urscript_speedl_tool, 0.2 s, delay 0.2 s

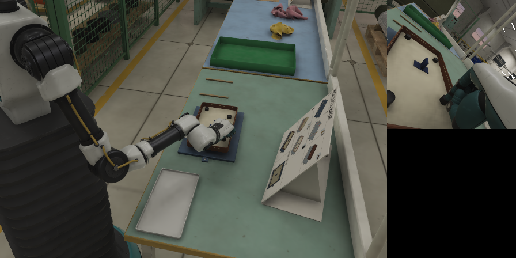R 135 835 1108, 31 86 40, 41 -50 76, 0, tips 21 44 80, 16 53 126, 6 43 75, -10 40 66, -22 38 60. Base. Camera 1687, 2 58 81, 100 -3 0

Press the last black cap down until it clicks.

speedl(in_tool([-0.003, 0.015, -0.027, 0.00, 0.00, 0.00]), a=5)
rq_move(255)
set_thumb([0.000, 0.000, 0.000])
set_index([0.001, -0.017, -0.010])
set_middle([0.000, 0.000, 0.000])
set_ring([0.000, 0.000, 0.000])
set_little([0.000, 0.000, 0.000])
set_base([0.000, 0.000, 0.00])
